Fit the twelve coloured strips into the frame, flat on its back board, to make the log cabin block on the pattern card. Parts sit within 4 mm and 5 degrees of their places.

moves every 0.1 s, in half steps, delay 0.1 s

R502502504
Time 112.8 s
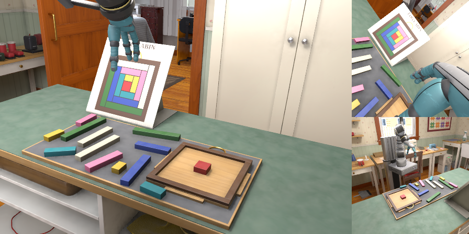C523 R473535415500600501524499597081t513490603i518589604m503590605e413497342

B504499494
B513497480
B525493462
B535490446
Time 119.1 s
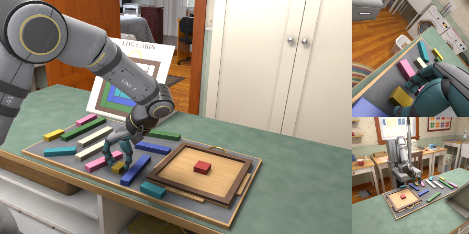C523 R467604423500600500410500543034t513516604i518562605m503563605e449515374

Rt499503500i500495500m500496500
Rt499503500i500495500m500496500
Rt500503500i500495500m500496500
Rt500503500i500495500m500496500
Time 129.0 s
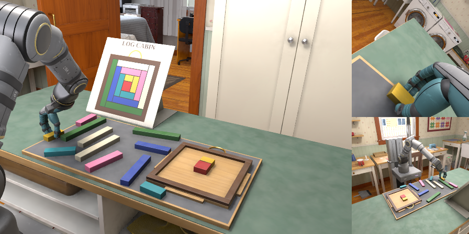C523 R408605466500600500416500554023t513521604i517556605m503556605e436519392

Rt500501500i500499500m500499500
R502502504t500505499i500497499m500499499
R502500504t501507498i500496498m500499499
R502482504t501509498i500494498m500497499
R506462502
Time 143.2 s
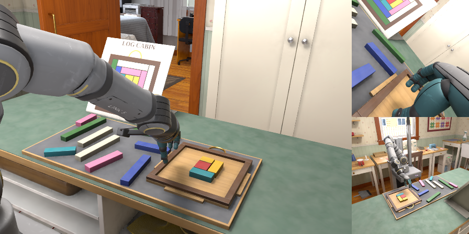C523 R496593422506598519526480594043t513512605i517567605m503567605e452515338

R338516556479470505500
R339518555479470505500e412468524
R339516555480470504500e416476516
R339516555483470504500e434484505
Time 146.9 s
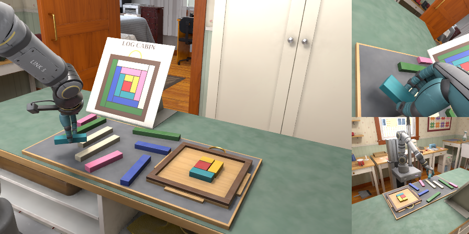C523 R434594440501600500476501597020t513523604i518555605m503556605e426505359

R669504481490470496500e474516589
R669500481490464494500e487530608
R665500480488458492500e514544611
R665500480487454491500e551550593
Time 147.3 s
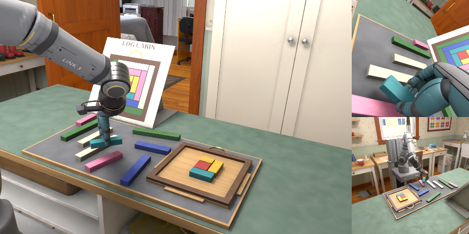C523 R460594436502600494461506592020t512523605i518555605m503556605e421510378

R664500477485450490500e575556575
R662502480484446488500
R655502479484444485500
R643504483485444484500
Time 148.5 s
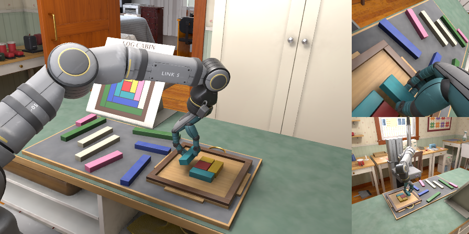C523 R513597428528595486415532543020t514523605i518555605m503556605e454538400

hold
hold
R506518505494500498500e478484504
R507532507490498496500
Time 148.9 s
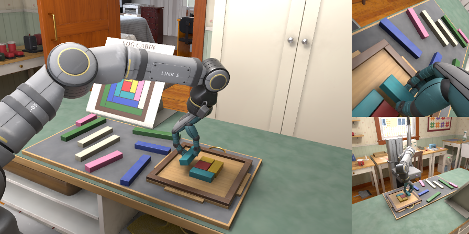C523 R513597428529595486415532543020t514523605i518555605m503556605e454538401

R512534505490498496500
R516526503
R514514502
R510512504499500499500
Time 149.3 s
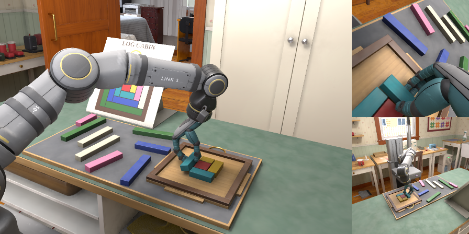C523 R514601428530594482416535541020t514523605i518555605m503556605e454541402

hold
hold
hold
Rt500507498
hold
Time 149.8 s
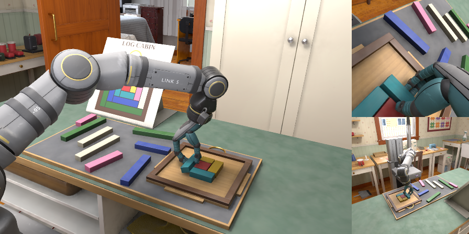C523 R514602428531593482416536541020t514523605i518555605m503556605e454542403

hold
Rt500503499i500497499m500499500
R506500505t500500501i500499500m500499500
Rt500499500i500501500m500501500
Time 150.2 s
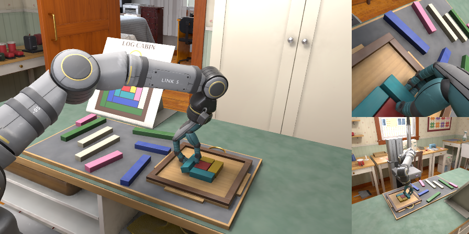C523 R514602428531593482416536541020t513523605i518556605m503556605e454542403

Rt500499500i500502500m500502500
Rt500498500i500503500m500503500
R506498505t500497500i500503500m500504500
R506482505t500491500i500508500m500509500
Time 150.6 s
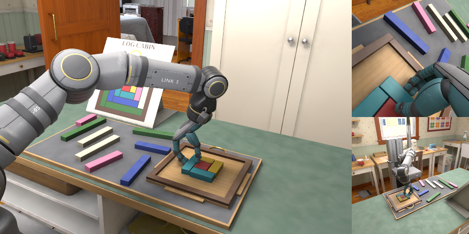C523 R514602428531593482416536541025t513521605i518558606m503558605e454542403

R502466510500500503500t500491499i500509500m500509500
R480454525505500507500m500506500
R452454548508500512500
R419466576512498516500
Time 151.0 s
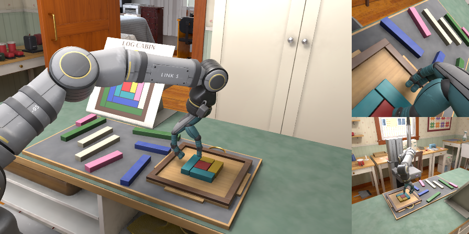C523 R512597429529594483415533541042t513512604i518567606m503567605e454540402

R395482594512498519500e429448504
R381494603514498520500e424452505
R376498607514500520500e421454505
R375500608514500518500
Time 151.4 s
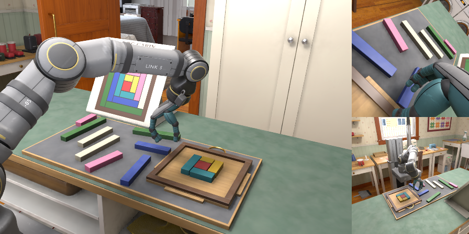C523 R494594443519598490412522542043t513512604i518567606m503567605e447537404

R373502610515498516500
R373502610515498513500
R372502611515498510500
R372500611513498509500e429470496
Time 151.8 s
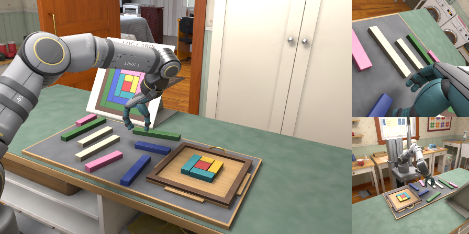C523 R473594460511599498410511543043t513512604i518567606m503567605e439534406

R372500611515498508500e430476497
R372500611515498508500e432482498
R372500611514500505500e438486498
R376500609514500502500e439490499
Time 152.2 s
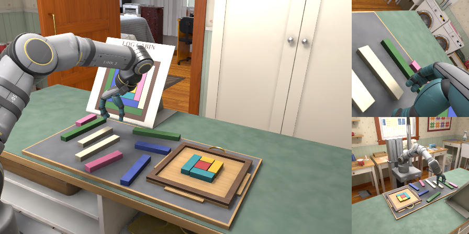C523 R452594477507600505410504542043t513512604i518567606m503567605e431535409

R383502605513500501500
R399510592511498499500
R418518577510498498500
R444528557510500498500
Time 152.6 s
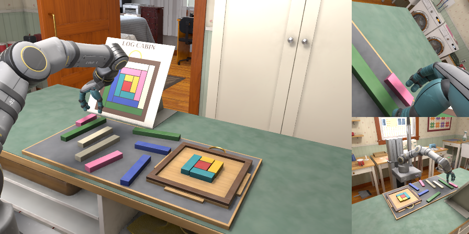C523 R433594492506599512409501542043t513512604i518567606m503567605e425540412

R468532539507500498500
R487526523
hold
hold
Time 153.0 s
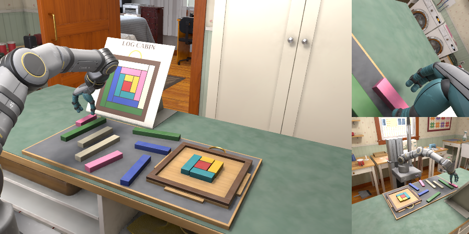C523 R427599497507599515409500542043t513512604i518567606m503567605e423544414

R505504510
hold
R505502510
R505512510t500506500i500495500m500495500
R503528511
R503540511i500495500m500495500
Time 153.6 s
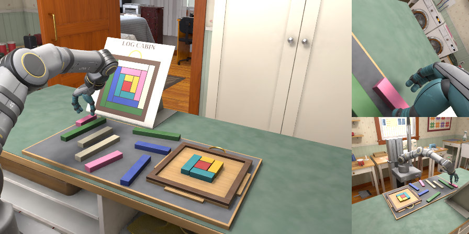C523 R426599497507599515409500542042t513512604i518567606m503566605e423544414

R505538510t500504500i500494500m500495500
R503528508t500504500i500494500m500495500
Ri500494500m500495500
Rt499503500i500494500m500495500
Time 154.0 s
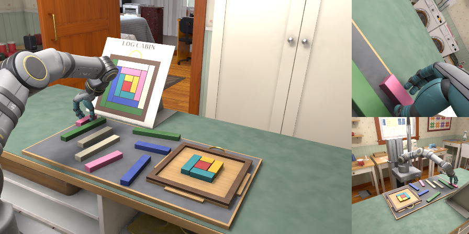C523 R426605497507599515409500542029t513518604i518559606m503560605e423546415

R505502510t499503500i500494500m500495500
Rt500503500i500494500m500495500
Rt500499500i500499499m500495500
Rt500502500i500497499m500499500
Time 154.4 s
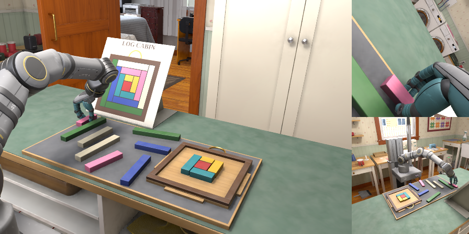C523 R426605497507599515409500542021t513520604i518554606m503554605e422546415

Rt500507498i500495498
R505490510t501509498m500500499
R505472510t501509498i500495499m500498499
R516450503500508500500
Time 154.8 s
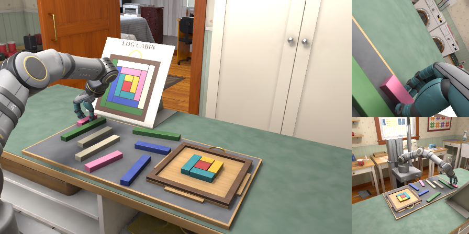C523 R426605497507599515409500542020t512521604i518553605m503554606e422546415

R535434491496522502500i499494499e472422459
R566438471495538503500e471406448
R600456450492550503500e477404442
R628480434492556503500
